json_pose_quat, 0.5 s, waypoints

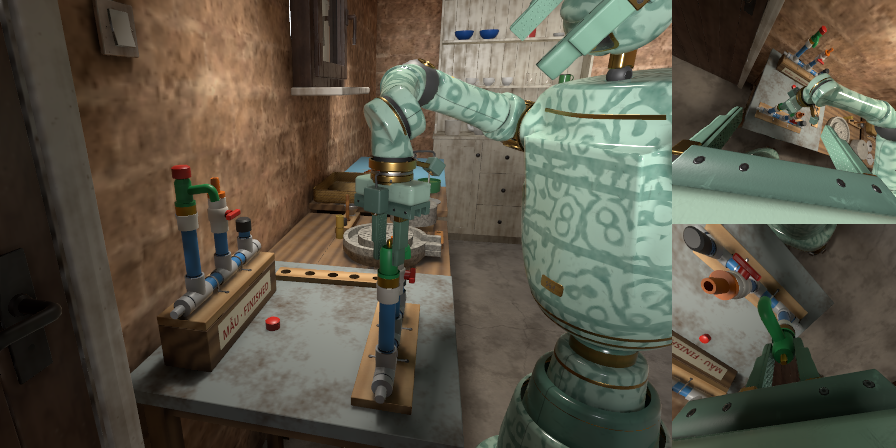R 516 52 993, 1 1 -100, -51 86 0, 27. L 435 237 1285, 48 -48 -73, -32 -87 36, 110. Base. Camera 728 627 1242, -20 -93 -31, -98 22 -1
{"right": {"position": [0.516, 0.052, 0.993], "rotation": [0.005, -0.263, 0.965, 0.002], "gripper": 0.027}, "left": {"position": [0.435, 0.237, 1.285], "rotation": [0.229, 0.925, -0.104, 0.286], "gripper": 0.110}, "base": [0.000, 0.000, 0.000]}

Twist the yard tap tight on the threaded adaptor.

{"right": {"position": [0.515, 0.051, 0.990], "rotation": [-0.001, 0.229, 0.973, 0.000], "gripper": 0.000}, "left": {"rotation": [0.228, 0.925, -0.104, 0.286]}}
